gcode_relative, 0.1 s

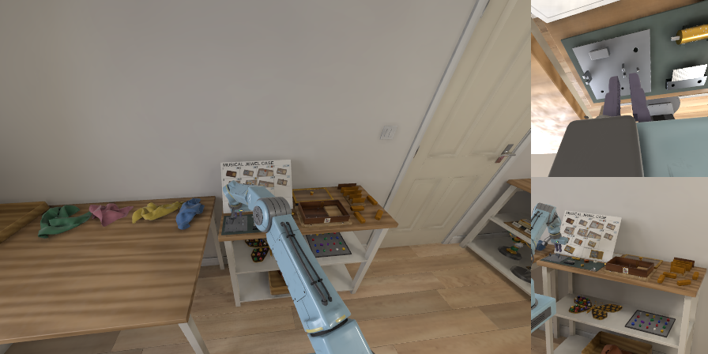R 749 258 864, 22 0 -98, 0 -100 0, 13. Base. Camera 29 176 1535, 85 -8 -52, -10 -100 0

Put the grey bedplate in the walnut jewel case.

G91 G1 X0.0 Y0.0 Z-10.7
